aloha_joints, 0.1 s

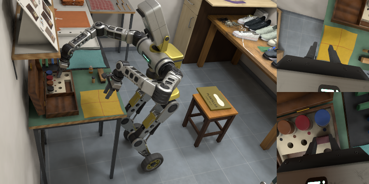R joints 90 46 -102 76 -101 63 43, 594 -319 848, 33 -6 -94, -17 -99 0, 38. L joints 113 43 -100 123 -94 78 71, 419 121 985, 37 -6 -93, -17 -99 0, 38. Torso joints 355. Base. Camera 875 1111 1965, -43 -63 -65, -88 45 14
[1.966, 0.750, -1.747, 2.151, -1.643, 1.367, 1.247, 0.35, 1.562, 0.812, -1.777, 1.318, -1.762, 1.106, 0.754, 0.35, 0.355, 0.000, 0.000, 0.000]

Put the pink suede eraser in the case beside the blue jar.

[1.966, 0.750, -1.747, 2.151, -1.643, 1.367, 1.247, 0.35, 1.561, 0.818, -1.775, 1.326, -1.764, 1.098, 0.756, 0.44, 0.355, 0.000, 0.000, 0.000]
